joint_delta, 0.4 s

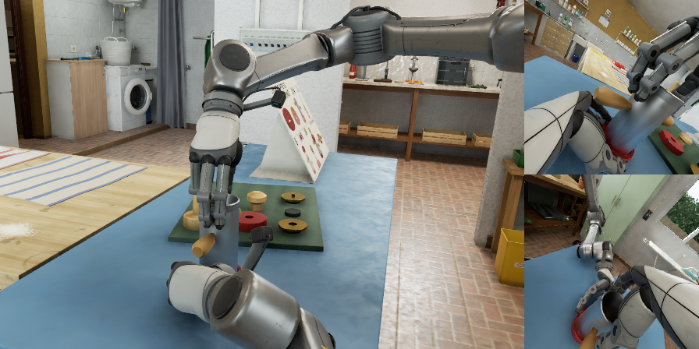R joints 75 60 -86 89 -53 52 113, 589 -139 131, 1 0 -100, -5 100 0, 73, tips 11 7 134, 26 95 136, 7 95 135, -11 44 71. L joints 30 24 -61 97 1 -24 117, 592 -122 26, -2 -92 -39, -100 1 4, 45, tips 12 -8 134, 17 -91 136, 7 -48 67, -11 -47 60. Torso joints 780. Base. Camera 395 511 381, 19 -94 -27, -98 -21 4

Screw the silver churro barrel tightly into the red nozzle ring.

R526368510316523843068499t500499500i500500500m500500500r500500501 L499500500501499500500485t500476498i501522498m500500500r500501500 B500500500
